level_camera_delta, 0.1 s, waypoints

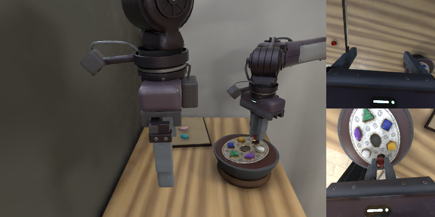R 243 350 538, 0 100 0, -38 0 92, 16. L -6 202 281, 0 100 0, 8 0 100, 110. Base. Camera 461, -3 42 91, 100 7 0

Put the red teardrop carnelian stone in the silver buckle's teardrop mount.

R499510501500501500484 L500500501500500500500 B500500500
